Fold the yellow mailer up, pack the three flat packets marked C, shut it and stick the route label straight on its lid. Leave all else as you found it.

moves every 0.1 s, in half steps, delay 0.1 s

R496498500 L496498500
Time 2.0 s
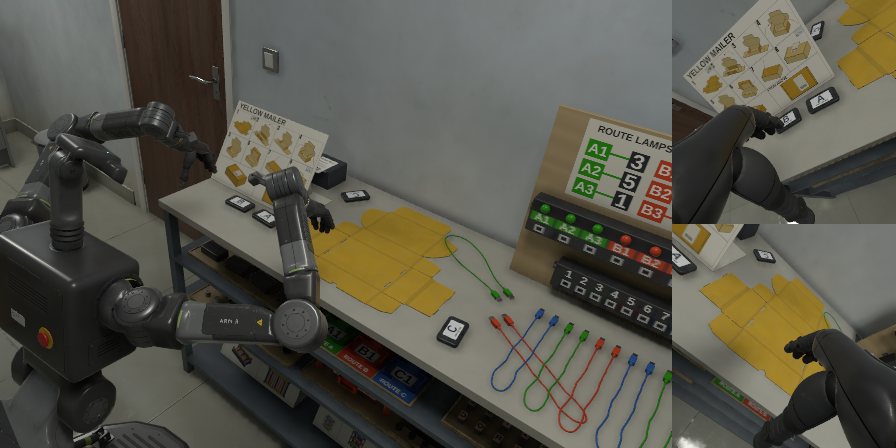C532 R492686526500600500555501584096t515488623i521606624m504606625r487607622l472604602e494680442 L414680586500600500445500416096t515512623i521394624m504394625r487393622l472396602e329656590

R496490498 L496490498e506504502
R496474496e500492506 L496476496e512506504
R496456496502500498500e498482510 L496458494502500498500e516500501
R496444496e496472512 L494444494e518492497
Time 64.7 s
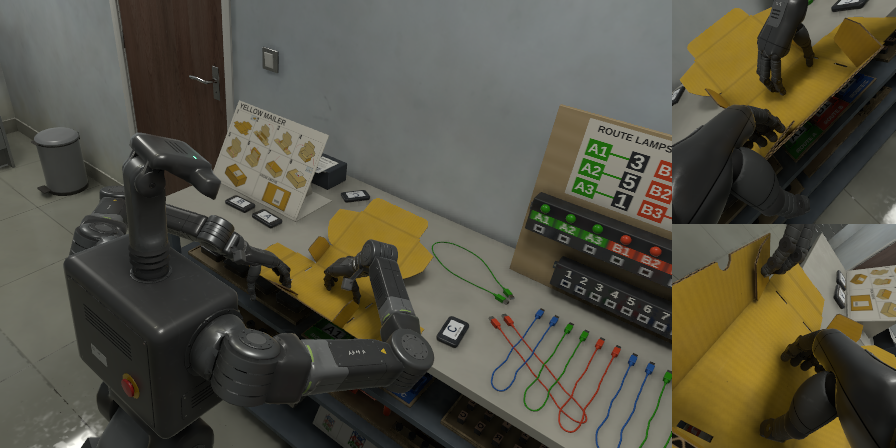C532 R519732530509598516422498562076t513501624i521591626m504593625r487594622l473594608e545692434 L471726521516598489414508450080t515500624i521402624m504407625r487406622l473407608e371685549

L515460517i500503501
Rt502501500 L515432533502502502500t500497501r500504500l500502501
L502420542504506502500t500491501i500505501m500502500r500501500l500499500
L480432553508512500500t500490501r500502500l499500500
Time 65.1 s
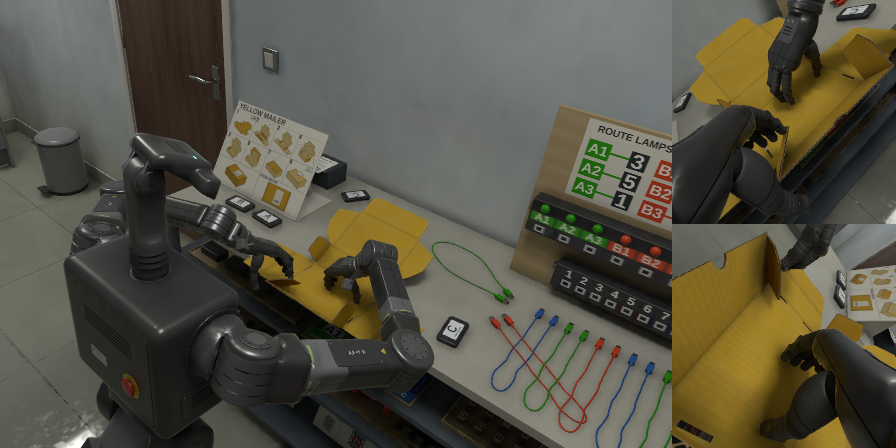C532 R519732530509598516422497562076t513501624i521591626m504593625r487594622l473594608e545692433 L473717525516598489414508450078t515498625i521405626m504407625r487408622l473408608e372682550

L461460574514520497500t500492500i500504500m500502500
L449484590518528497500t500493500i500504500m500503500r500503500l500502501
L444498596518532495500t500504499i500500499m500504500
L443504588516532493500t500504499i500502499m500505500r500504500l500502500
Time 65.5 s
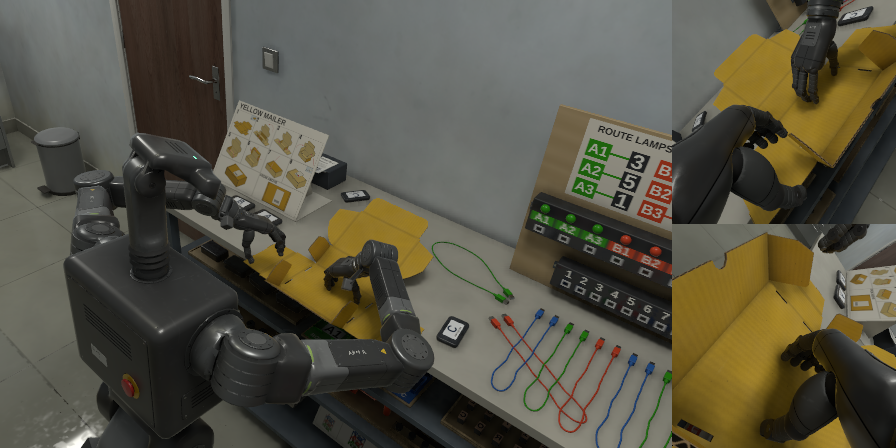C532 R520732529509598516422497562076t513501624i521591626m504593625r487594622l473594608e545692433 L463710543516599497406515468063t515489625i521410626m504411625r487411622l472410609e355673545

L441512578514534491500i500503500
L440518566510534490500t500499500i500505500m500503500r500503500l500502500
L440524552505534486500t500491500i500504500m500502500
L440530542503536484500t500499500i500501500l500502500
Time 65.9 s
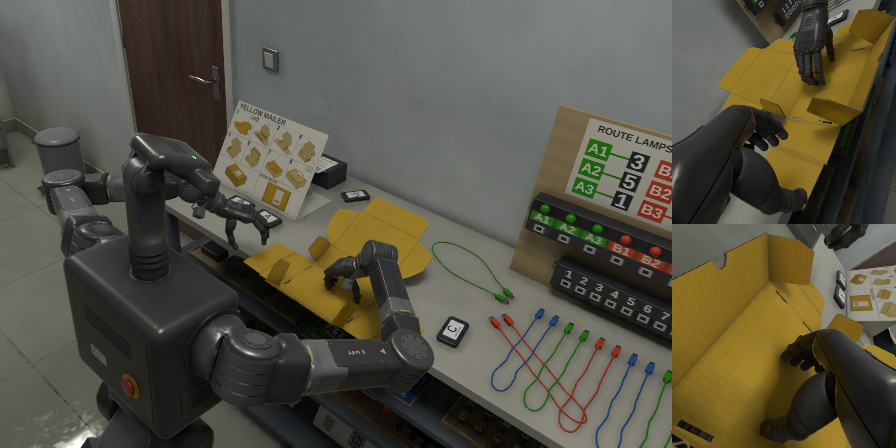C532 R519732530509598516422497562076t513501624i521591626m504593625r487594622l473594608e545692433 L452712556522598500403522489062t515492624i521414625m504415625r487414622l473412609e344671539

L439534536501536482500t500496500i500503500m500502500r500502500
L445536532499536480500t500502500i500502500r500502500l500501500
L451538530499534478500
L461542527497532474500t500501500i500501500m500501500r500502500l500501500
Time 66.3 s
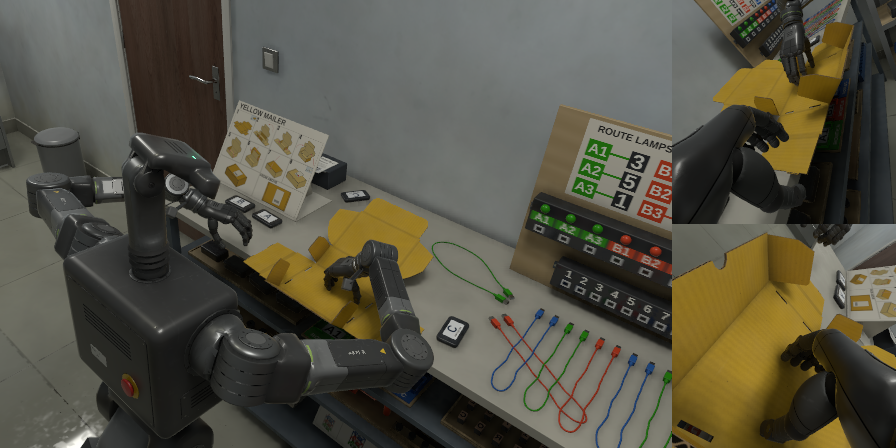C532 R519732529509598516422497562076t513501624i521591626m504593625r487594622l473594608e545692433 L439720563536593493408536515057t515489625i521417625m504417626r487416622l473414609e336671534

L473546525493528472500r500501500
L483552523491524470500t500498500i500501500r500501500l500501500
L489554520491522466500t500493500i500503500m500502500
L493544514493518472500t500499500i500501500m500501500
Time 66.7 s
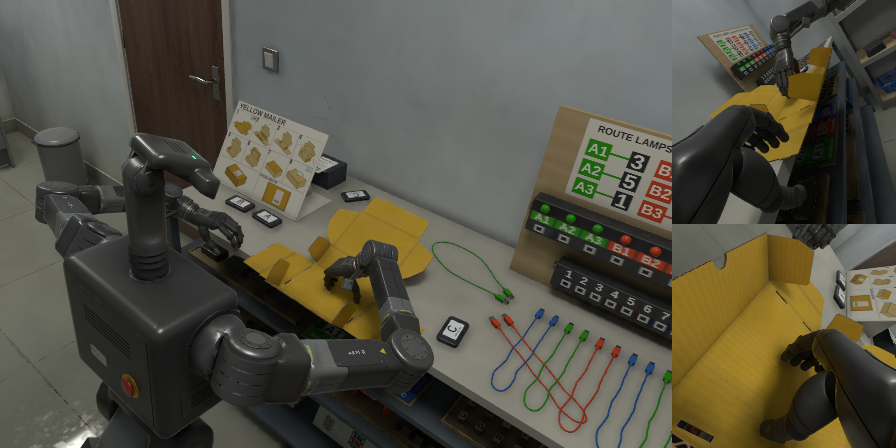C532 R519732529509598516422497562076t513501624i521591626m504593625r487594622l473594608e545692433 L434730568553583480422556528053t515486625i521418625m504418626r487417622l473415609e341679536

L498524506497510484500t500502500
Li500499500
hold
hold
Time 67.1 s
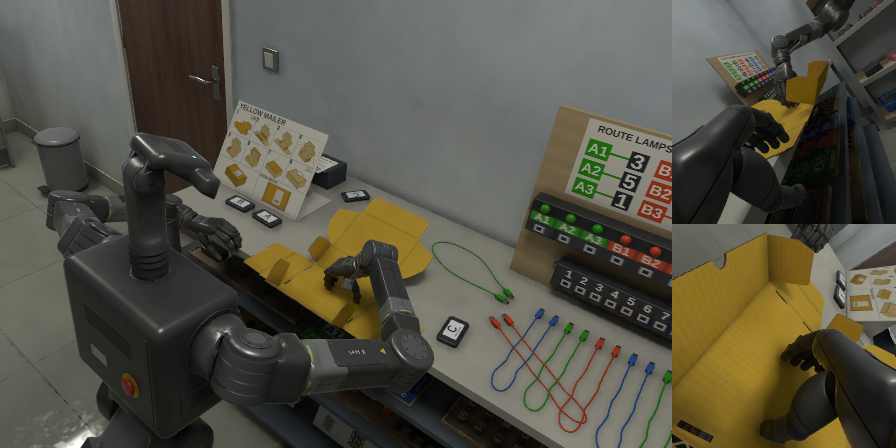C532 R519732530509598516422497562076t513501624i521591626m504593625r487594622l473594608e545692433 L434733568558578477428562531054t515488625i521419625m504418626r487417622l473415609e344683537

L508526498494498488500e510544492
L512550494487498476500e521588481
L514568489485496469500e533610473
L516562489487496468500e539602471
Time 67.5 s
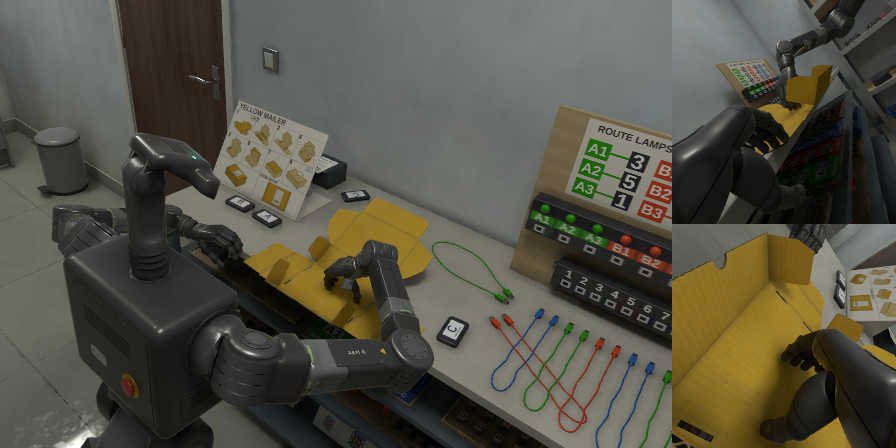C532 R519732529509598516422497562076t513501624i521591626m504593625r487594622l473594608e545692433 L436740567568568473437573525055t515488625i521418625m504418626r487417622l473415609e347697534

L521552483489496474500e537584471
L527532479491498482500e527562475
L527498481e509530484
L523472483500504500500e498510490
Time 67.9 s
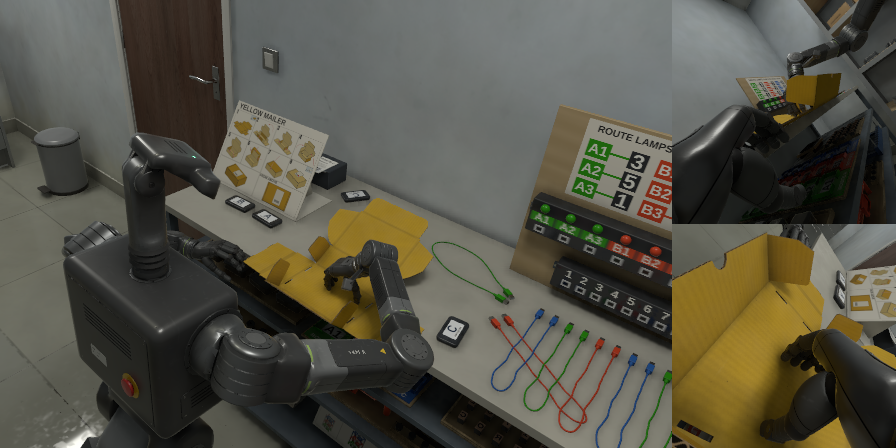C532 R519732530509598516422497562076t513501624i521591626m504593625r487594622l473594608e545692433 L440747564577556470447583519054t515488625i521418625m504420625r487417622l473415609e353710529

L522446491504508506500e494494500
L528432497504512512500m501494501e500488510
L536424503509514520500e513486520
L539422513511516522500m500496500e527484529
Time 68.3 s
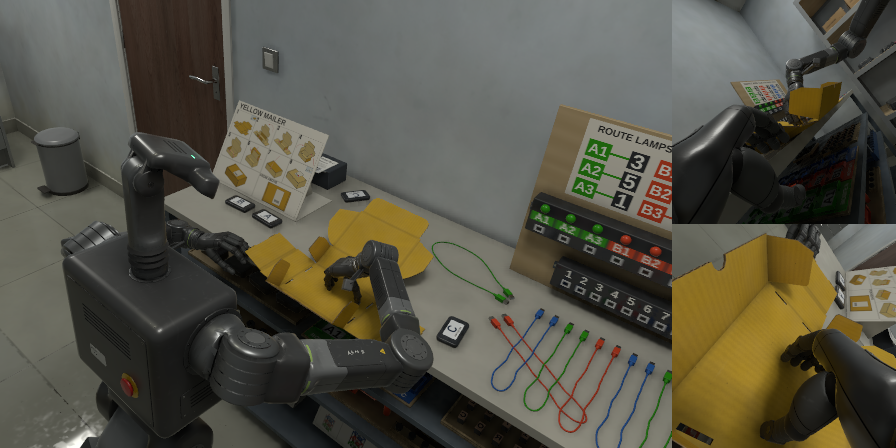C532 R520732530509598516422497562077t512500624i521590626m504593625r487594622l473594608e545692433 L444737563573560467445580524054t515488625i521418625m504419626r487417622l473415609e352709529

L542426512513518522500m500497500e537476539
L546430510513518522500
L552432506513518524500
L556438502513520522500
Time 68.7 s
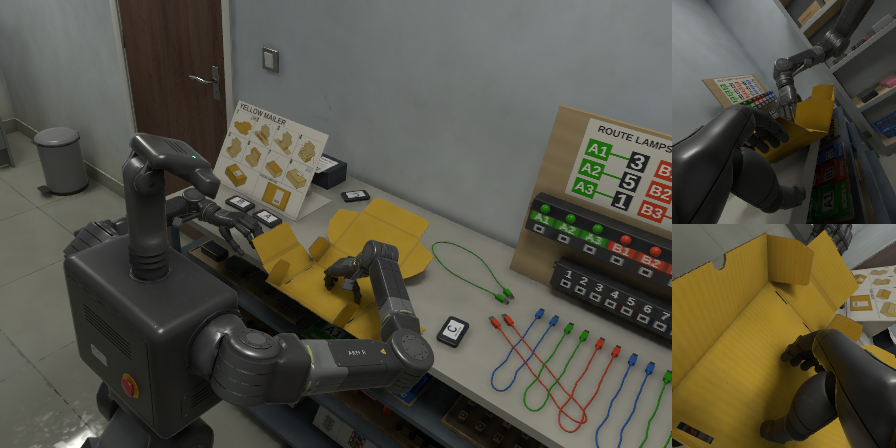C532 R520732529509598516422497562076t512500624i521591626m504593625r487594622l473594608e545692433 L453721565556575465436566539056t515488625i521418625m505417626r487417622l473415609e362703538

L560444502511520518500m499499500
L562452502508516512500
L562462498502512506500
L562470492498510498500
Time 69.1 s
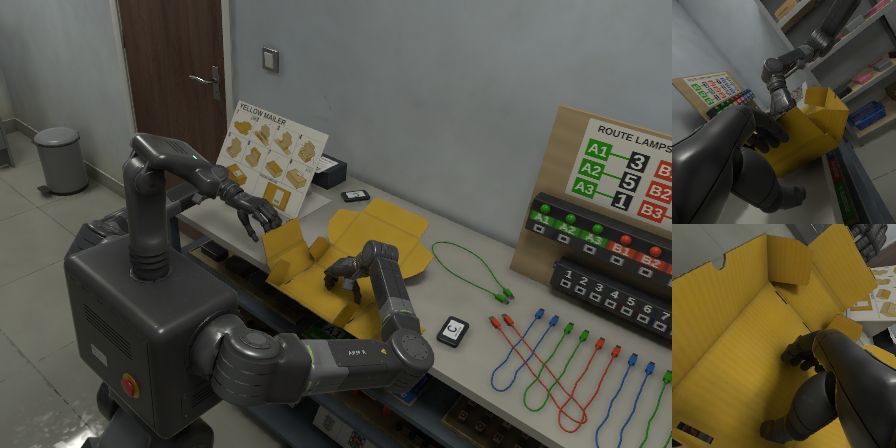C532 R520732530509598516422497562076t512500624i521591626m504593625r487594622l473594608e545692433 L464711565545581463436558551056t515488625i521418625m504417626r487417622l473415609e376698545

L557480482492506490500m500500499
L555486470487502482500
L549494464485500483500
L545500462487500484500e516524489
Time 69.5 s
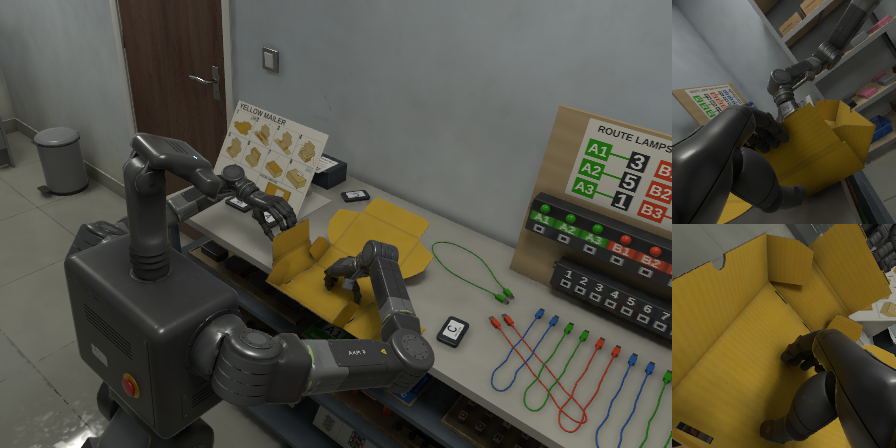C532 R520732530509598516422497562076t512500624i521591626m504593625r487594622l473594608e545692433 L475708560551574456443567548055t515488625i521418625m504418624r487417622l473415609e385701545

L545504462490500488500m500499501
L543508464492500490500
L539516467m500501501
L535524471i500499500m500501500
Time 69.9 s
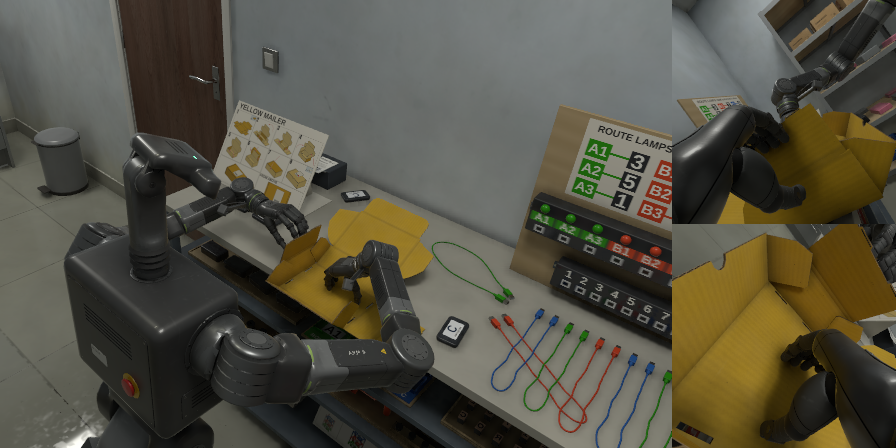C532 R520732530509598516422497562076t512500624i521591626m504593625r487594622l473594608e545692433 L484709553556567451449574544055t515488625i521419625m504417625r487417622l473415609e388706542

L527534477500500498500
L521538483498500498500
L512526492
L504508498
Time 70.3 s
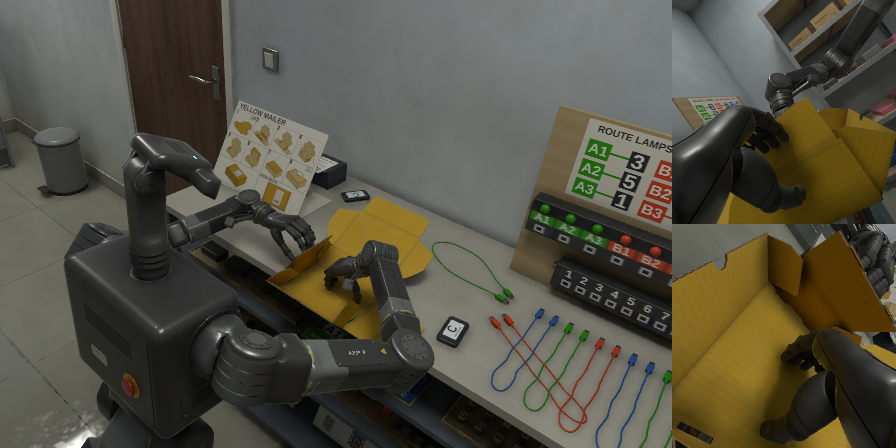C532 R520732530509598516422497562077t512500624i521591626m504593625r487594622l473594608e545692433 L488716549556566450449575543056t515488625i521417625m504418625r487417622l473415609e391709540

L488482510502500502500
L473460523504500504500i500502500
L459458538506500508500e473464521
L450472544508500510500e471462521
